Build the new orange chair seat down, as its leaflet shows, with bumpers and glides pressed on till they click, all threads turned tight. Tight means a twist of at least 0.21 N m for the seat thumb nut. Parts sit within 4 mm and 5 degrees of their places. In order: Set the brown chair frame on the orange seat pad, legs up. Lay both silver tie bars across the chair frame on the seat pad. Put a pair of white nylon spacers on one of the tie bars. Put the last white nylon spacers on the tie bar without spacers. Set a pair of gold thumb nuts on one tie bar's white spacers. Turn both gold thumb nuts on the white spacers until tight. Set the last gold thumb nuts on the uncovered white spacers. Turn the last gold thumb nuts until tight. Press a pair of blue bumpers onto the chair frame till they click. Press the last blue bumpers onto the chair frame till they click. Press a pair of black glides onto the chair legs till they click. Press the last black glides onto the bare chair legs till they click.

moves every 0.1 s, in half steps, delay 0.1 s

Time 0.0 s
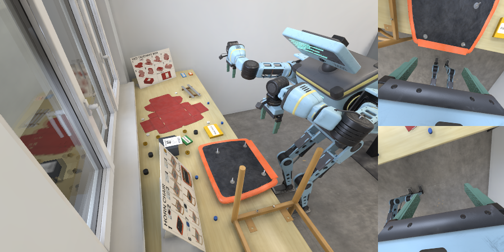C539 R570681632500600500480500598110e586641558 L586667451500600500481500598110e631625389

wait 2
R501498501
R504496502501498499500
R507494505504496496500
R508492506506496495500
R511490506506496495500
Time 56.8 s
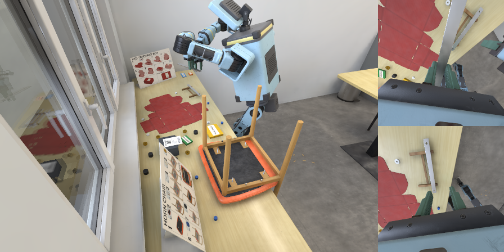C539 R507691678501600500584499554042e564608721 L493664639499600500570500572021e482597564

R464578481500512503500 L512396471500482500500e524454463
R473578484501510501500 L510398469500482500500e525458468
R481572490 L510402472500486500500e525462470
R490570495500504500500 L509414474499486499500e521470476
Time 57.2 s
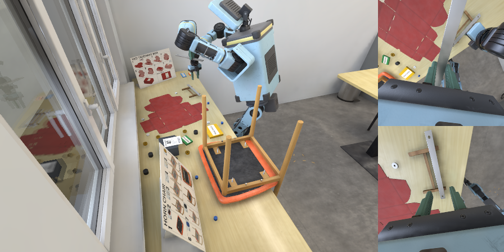C539 R499708673500600500589500545042e556620714 L496642632499600500560500580021e487587556

R493550498 L507434481500490500500e518476484
R497534500 L504458489500494500500
R500518500 L502478496500496500500
hold
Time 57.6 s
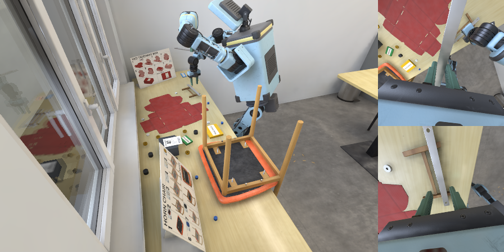C539 R497720672500600500590500544042e554628711 L497627628500600500554500584021e491582552

hold
R500500500 L500502500
hold
hold
R501516499
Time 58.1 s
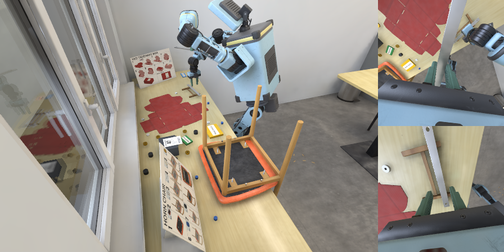C539 R497721673500600500590500544042e554628711 L498627628500600500553500585021e491582552

R503534497
R503544497e495524488
R501544499e497524487
R501544499e498526489
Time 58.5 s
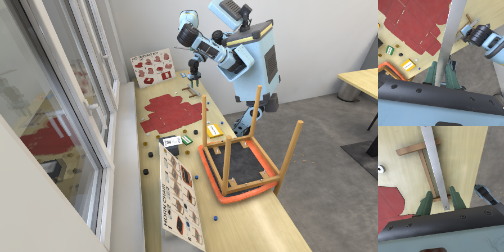C539 R498727672500600500590500544042e553632709 L498627628500600500553500585021e491582552

R501540499
R501532499
R500524500
R500514500
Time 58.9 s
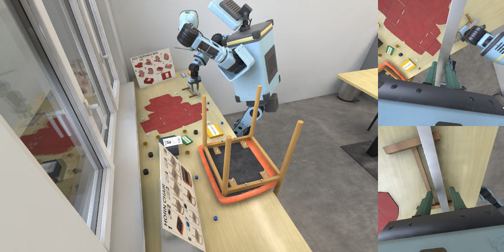C539 R498735672500600500590500544042e552638707 L497627628500600500553500585021e491581551

hold
hold
R500502500500500503460
R500504500500500503460
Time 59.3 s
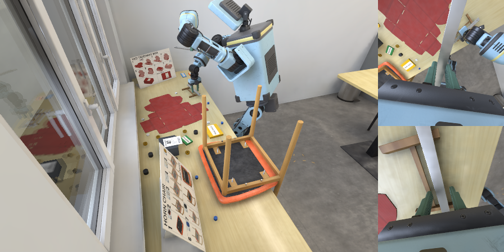C539 R498737672500600500590500544042e552639707 L498627628500600500553500585021e491581551

R500502500500500500462
hold
hold
hold
R501476499
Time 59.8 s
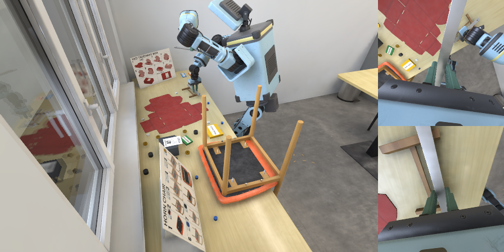C539 R498738672499600500590501544021e552639707 L498627628500600500553500585021e491581551

R501452499
R499434501
R500426500e503448513
R500412500e506438513
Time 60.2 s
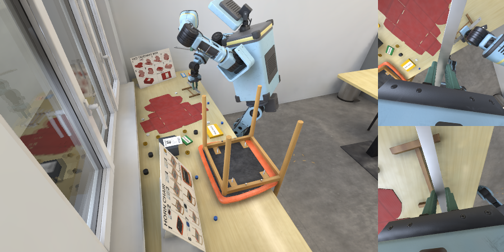C539 R498729672499600500590501544021e553634709 L498627628500600500553500585021e491581551

R501404501e512434516
R515402508500494500500e521432527
R530400516499488499500e532430536
R541400525499486499500
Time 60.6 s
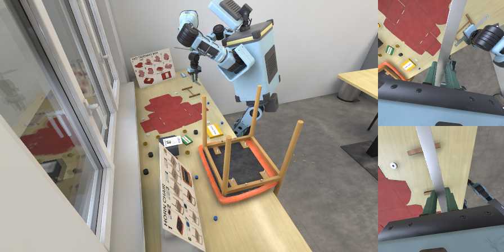C539 R499709672499600500589501545021e556619714 L497627628500600500553500585021e491581551

R546404528501484499500
R551406527501482499500
R549406529499480499500e556440536
R549406529499480499500e562446536
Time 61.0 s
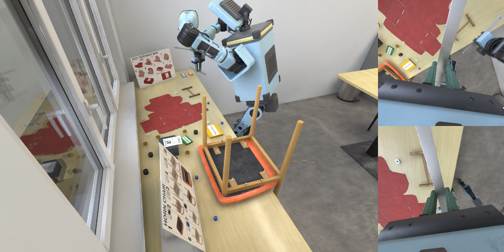C539 R509687678499600500583501556021e566605723 L498627628500600500553500585021e491581551

R551406530500482497500e560454532
R551406530501482499500e563456529
R549408529500482500500e564462527
R549404529500482500500e568462523
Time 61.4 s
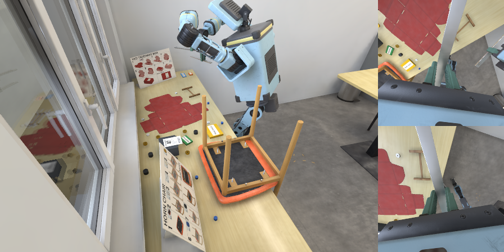C539 R520667685500600500574500567021e580594731 L498627628500600500553500585021e491582551

R549406529500482497500e564466518
R551410530500482497500e560476516
R548400530500480500500e562472512
R548410527499482499500e555480510
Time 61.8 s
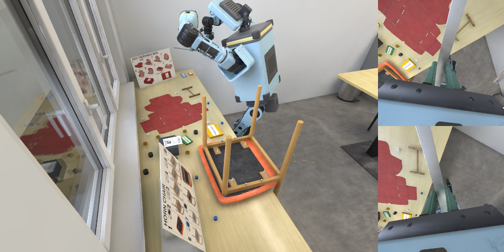C539 R530646691499600500565500576021e595587735 L497626628500600500553500585021e491582551

R544418525499484499500e548482506
R531438520501488499500
R520458514501492499500
R508480506
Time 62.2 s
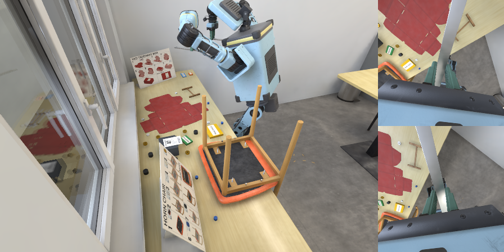C539 R540629696500600500555500584021e605583737 L498627628500600500553500585021e491581551

R503494503
hold
hold
hold
B496502506
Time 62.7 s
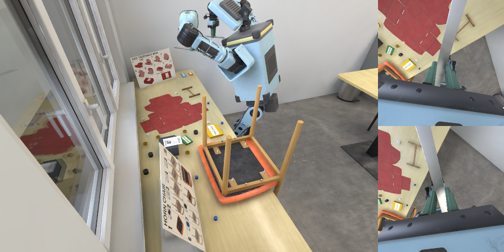C539 R541626697501600500554500584021e607583737 L497627628500600500553500585021e491581551

B489507516
B481512527
B473516538
B466520548
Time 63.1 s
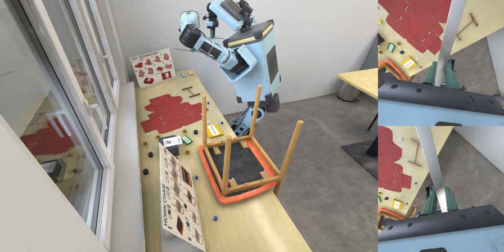C539 R539627691501600500550500587021e603583733 L499627620500600500549500587021e496581542

B460523556
B455525563
B450527570
R503498497 B447529574
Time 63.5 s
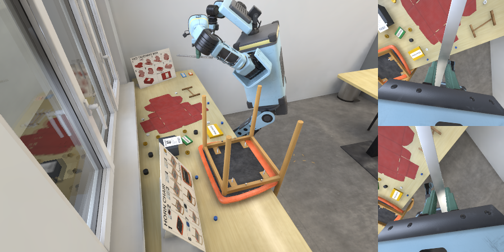C539 R537627662501600500535500594021e593583714 L509627585500600500534500594021e519581509

B445530577
B444530578
B445529577
B446529575
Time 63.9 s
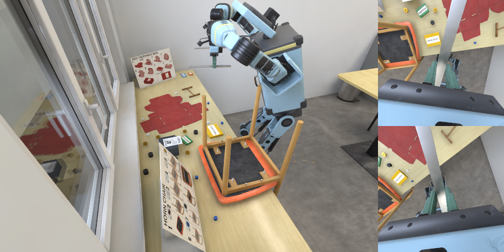C539 R541626622501600501512499599021e583582686 L532627541500600500511500599021e559582469

B449528572
B453526566
B459523559
B465520551
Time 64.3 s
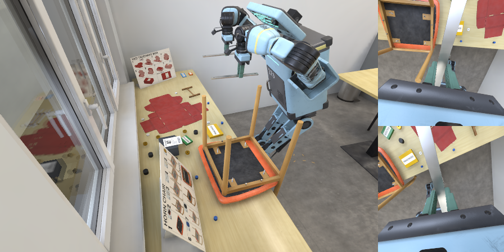C539 R554626587500600501490499600021e581582659 L563627505499600500490500599021e605581442

B471517542
B478513531
B486508520
B494504509
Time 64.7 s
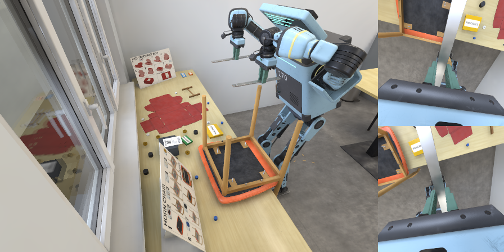C539 R565626568500600501477499597021e582583643 L585627488499600500477500597021e634582430

B500502502
B503505500
B504509500
B506514500
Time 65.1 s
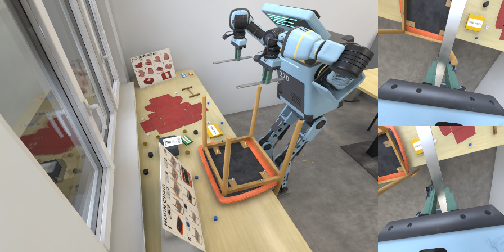C539 R566627566500600500476500597021e582583640 L586627486500600500475500597021e638581429

B508518500
B510522501
B511525501
B513527500
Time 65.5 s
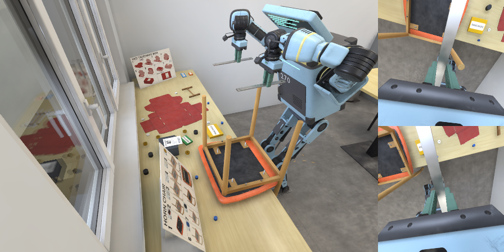C539 R565626557500600500476500597021e581583632 L585627478500600500475500597021e636581420

B514530500
B515533501
B516535501
B517536500
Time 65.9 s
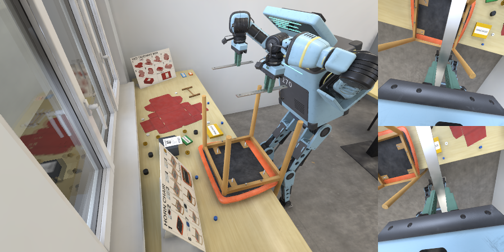C539 R562626543500600500475500597021e578583617 L583627464500600500475500597021e634581406

B518537500
B518538500
B518538501
B518537501
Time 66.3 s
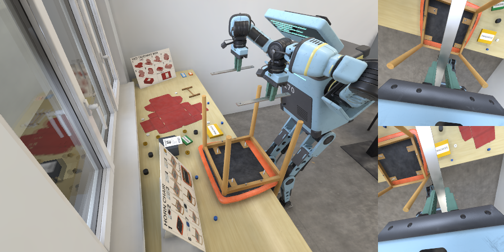C539 R559626525500600500475500597021e575583600 L579627446500600500475500597021e630581389

B517536500
B517535500
B516534500
B515532501
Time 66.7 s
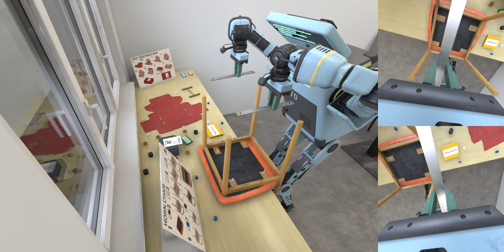C539 R555626507500600500475500597021e571583582 L576627428500600500475500597021e627581371

B514529501
B512526500
B511523500
B509520500
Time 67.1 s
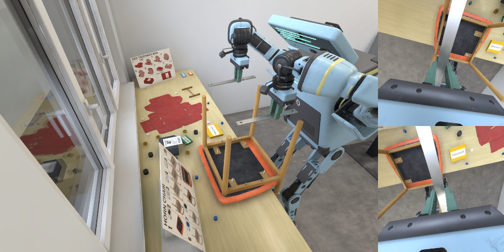C539 R552626493500600501475500597021e568583568 L573627414500600500474500597021e625581357

B507516500
B505511500
B504507500
hold
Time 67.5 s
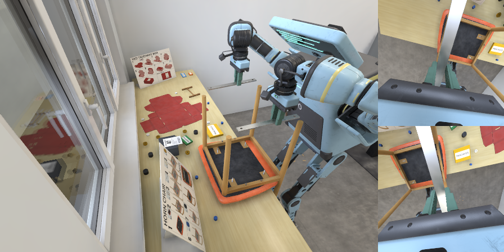C539 R551626485500600501475499597021e567583560 L572627406500600500474500597021e623581349

hold
hold
hold
hold
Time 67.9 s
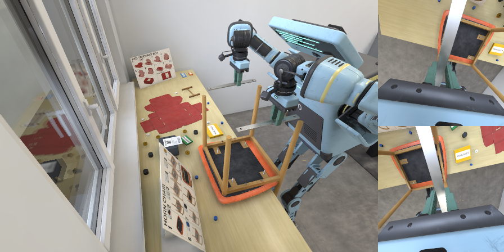C539 R551626485500600500475500597021e567583559 L572627405500600500474500597021e623581348

hold
hold
hold
R496518496500492500500
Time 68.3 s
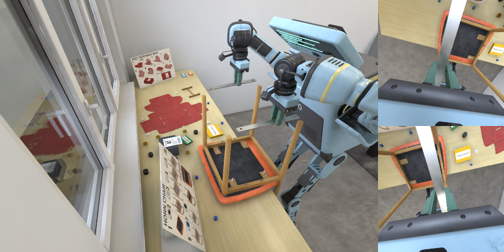C539 R551626484500600500475500597021e567583559 L572627405500600500474500597021e623581348

R494540490500482500500
R487560485500474500500
R483572481500468500500
R484582479500466500500e474532483
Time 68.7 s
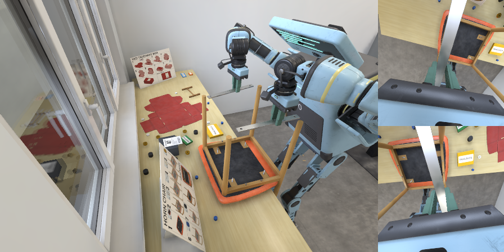C539 R549636482501600501461500592021e564586558 L572627405500600500474500597021e623581348

R484584479499464501500
R483582478499464501500
R483580478500464500500
R481580479500464500500
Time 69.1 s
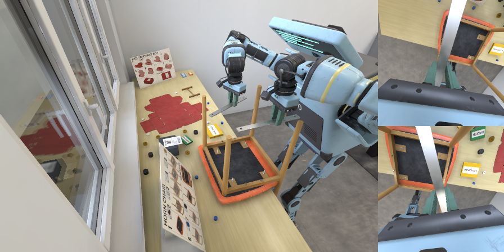C539 R545655477500600500437500578021e557595554 L572627405500600500474500597021e623582348

R480578478499464501500e479536476
R480574475499464501500e480534472
R480568475499462501500e481538469
R480566475500464500500e482538471
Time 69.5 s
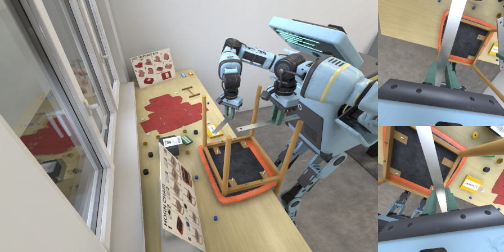C539 R541671472500600500418500557021e552603548 L572626405500600500474500597021e623581348

R479564473500464500500e484536466
R478558472499464501500e485534462
R476554470499464501500
R476554470500464500500
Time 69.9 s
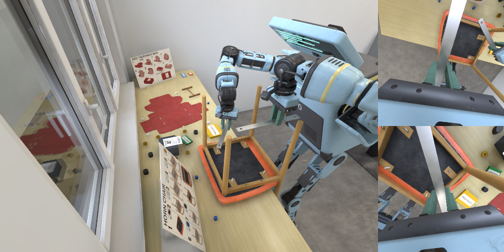C539 R536685466500600500405500532021e549611541 L572627405500600500474500597021e623581348

R475550469499464501500
R474548467499464501500
R474546467500464500500
R474546467500464500500
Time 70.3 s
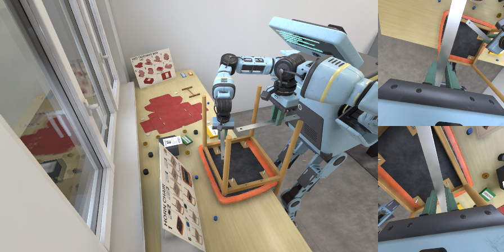C539 R531696459500600500400500505021e547620533 L572627405500600500474500597021e623581348

R475550469499464501500e498530459
R480562475499470501500
R486570481499478501500
R492560491499488501500
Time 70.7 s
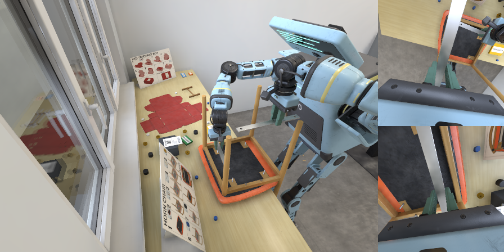C539 R526709452500600500402500481021e546627524 L572627405500600500474500597021e623581348

R497542497
R499520501501500501500
hold
R499498499500500500500
